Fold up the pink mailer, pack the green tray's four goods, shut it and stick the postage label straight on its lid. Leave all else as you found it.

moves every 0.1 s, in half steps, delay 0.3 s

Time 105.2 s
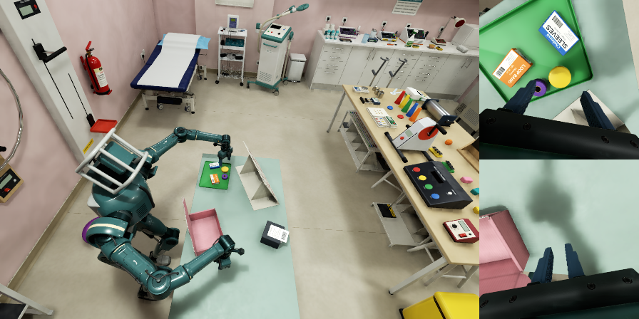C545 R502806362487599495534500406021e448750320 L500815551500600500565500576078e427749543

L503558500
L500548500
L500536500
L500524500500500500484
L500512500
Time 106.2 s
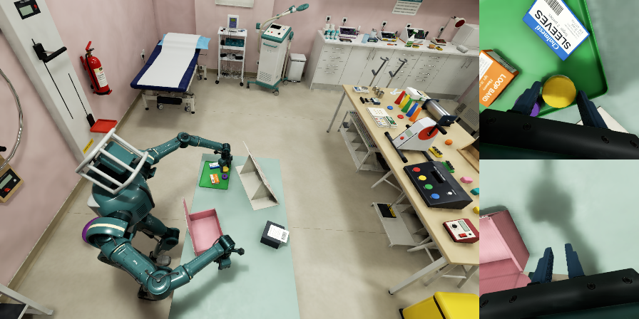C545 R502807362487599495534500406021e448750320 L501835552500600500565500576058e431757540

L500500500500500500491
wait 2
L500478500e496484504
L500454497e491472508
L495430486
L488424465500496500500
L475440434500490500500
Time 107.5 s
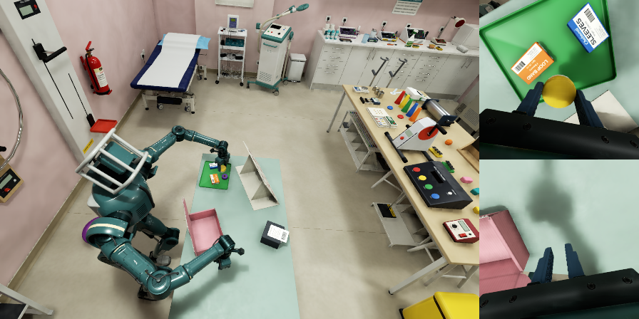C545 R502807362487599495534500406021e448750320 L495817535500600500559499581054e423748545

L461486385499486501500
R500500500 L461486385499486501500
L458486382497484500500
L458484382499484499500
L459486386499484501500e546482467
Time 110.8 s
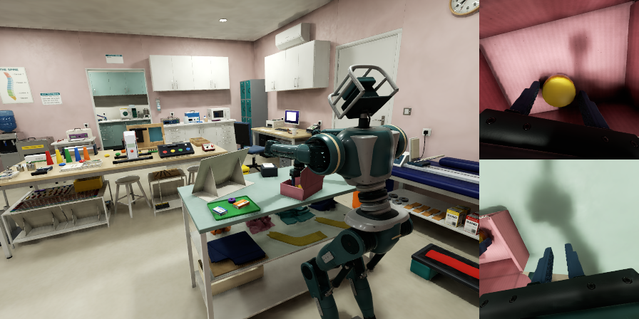C514 R635609648510599490570500571021e696553617 L588637608500600500406500466066e540558557

L491408492
L480402481500500500504
L453422453499496498500
L427454428498490499497
L410476412496488499500e416474412
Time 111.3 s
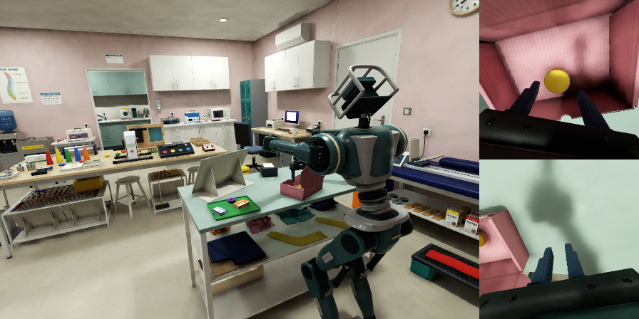C514 R635609648510599490570500571021e696553617 L587623607500600500406500466066e537551556

L409488408493490498500
L409494408493490498500
L402498414495490497500
L393500433496490499500
L382506453494490500504
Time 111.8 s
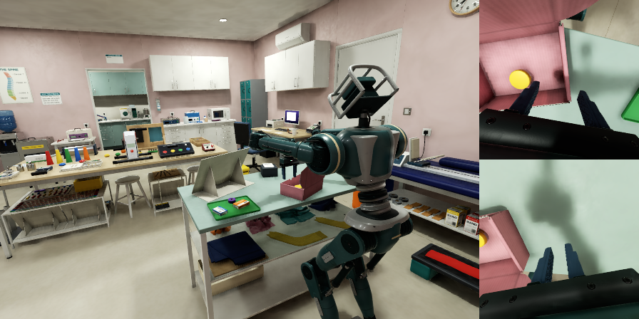C514 R635609648510599490570500571021e696552617 L567612587502600497409501458067e519543536

L376510474493490498500e476508426
L372514489495490497500e487504448
L370514496496490499497e491508461
L372514498496490499500e494510473
L374514497496490499500
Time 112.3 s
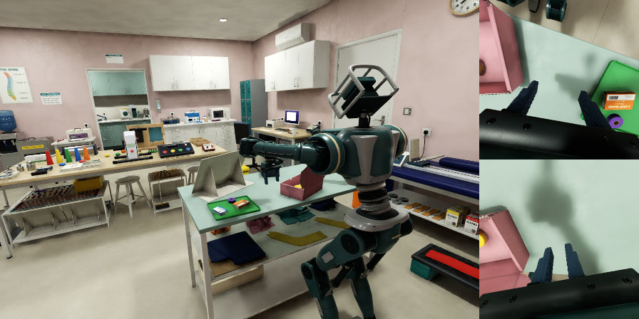C514 R635609648510599490570500571021e696552617 L537613573505600494413501450071e506545510

L375512499496490499500
L383512499496492499500
L393512498498492501500
L406510500498492501500
L419510501498494501500
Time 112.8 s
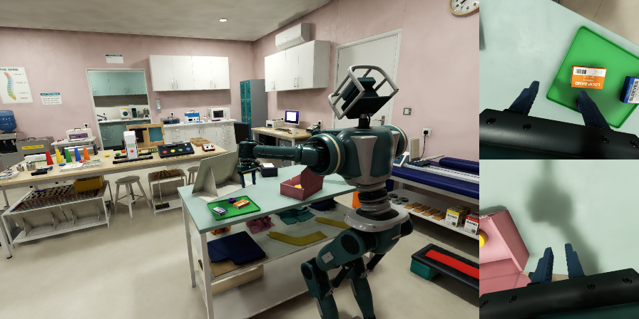C514 R635609648510599490570500571021e696553617 L503617573508599491418501442068e505547504

L438508501498496501500
L452506499498496501500
L473502502
L492502500
hold
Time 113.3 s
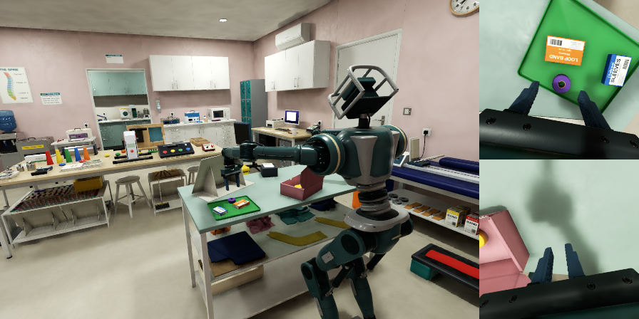C514 R635609648510599490570500571021e696553617 L481619572509599489422501438068e506550510

hold
L500522500
L502546499
L502562499
L502562499
L502556499
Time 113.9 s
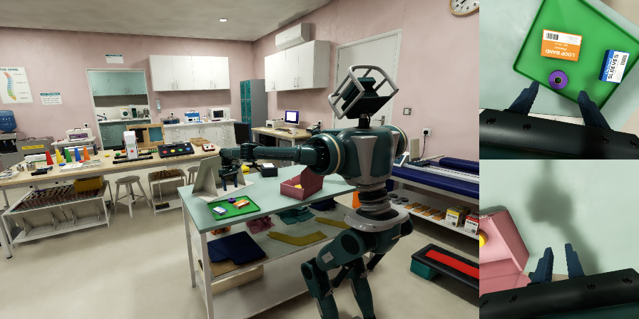C514 R635609648510599490570500571021e696553617 L479621572509599489422500437068e506552513

L502548499
L502532499
L500520500500500500484
L498512501
L500506500500500500473
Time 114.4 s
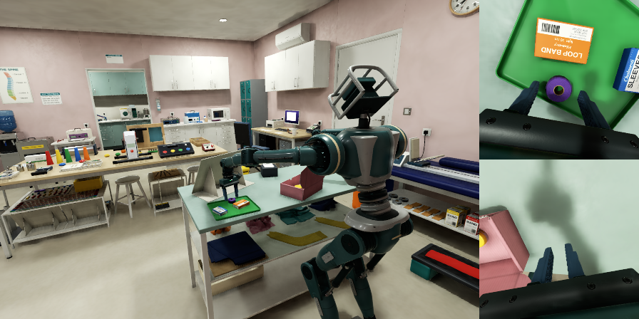C514 R635609648510599490570500571021e696553617 L479636572509599489422500437068e507559515

L500502500
hold
hold
hold
hold
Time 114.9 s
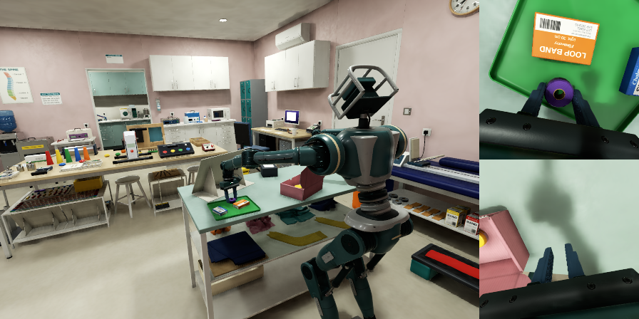C514 R635609648510599490570500571021e696553617 L479639572509599489422500437046e508560516

L500476500
L502452499
L516430499e491458476
L539426499
L574438497500498500500
L605460494500496500500
L621476492
